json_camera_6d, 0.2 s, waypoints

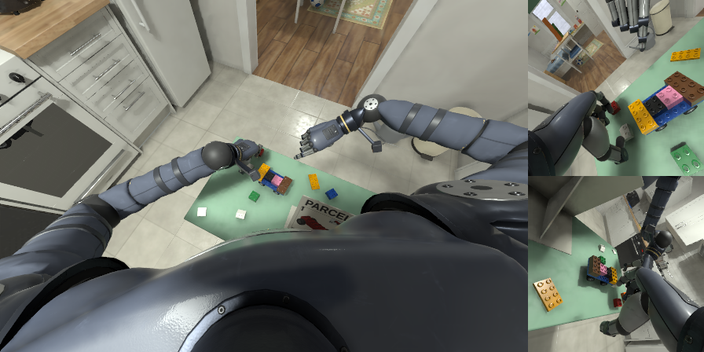R 149 -84 616, -34 22 92, -82 42 -40, 52, tips 15 1 124, 15 92 125, 6 44 74, -10 40 66, -21 39 60. L -47 -48 649, 0 38 92, -56 77 -32, 31, tips 16 -15 109, 16 -77 109, 6 -43 75, -10 -41 66, -21 -39 60. Base. Head -13 67. Camera 655, 0 -39 -92
{"right": {"position": [0.149, -0.084, 0.616], "rotation": [0.469, 0.882, -0.041, -0.817, 0.415, -0.399], "gripper": 0.052, "thumb": [0.015, 0.001, 0.124], "index": [0.015, 0.092, 0.125], "middle": [0.006, 0.044, 0.074], "ring": [-0.010, 0.040, 0.066], "little": [-0.021, 0.039, 0.060]}, "left": {"position": [-0.047, -0.048, 0.649], "rotation": [0.831, 0.515, -0.210, -0.556, 0.767, -0.320], "gripper": 0.031, "thumb": [0.016, -0.015, 0.109], "index": [0.016, -0.077, 0.109], "middle": [0.006, -0.043, 0.075], "ring": [-0.010, -0.041, 0.066], "little": [-0.021, -0.039, 0.060]}, "base": [0.000, 0.000, 0.000], "head": [-0.218, 1.175]}

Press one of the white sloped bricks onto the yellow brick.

{"right": {"position": [0.118, -0.048, 0.609], "rotation": [0.447, 0.894, -0.039, -0.831, 0.399, -0.387], "gripper": 0.052, "thumb": [0.015, 0.001, 0.124], "index": [0.015, 0.092, 0.125], "middle": [0.007, 0.044, 0.075], "ring": [-0.010, 0.040, 0.066], "little": [-0.021, 0.039, 0.060]}, "left": {"position": [-0.061, -0.048, 0.674], "rotation": [0.846, 0.493, -0.204, -0.534, 0.784, -0.317], "gripper": 0.018, "thumb": [0.016, -0.021, 0.110], "index": [0.017, -0.070, 0.105], "middle": [0.006, -0.043, 0.073], "ring": [-0.010, -0.041, 0.065], "little": [-0.021, -0.039, 0.058]}, "base": [0.000, 0.000, 0.001], "head": [-0.218, 1.175]}
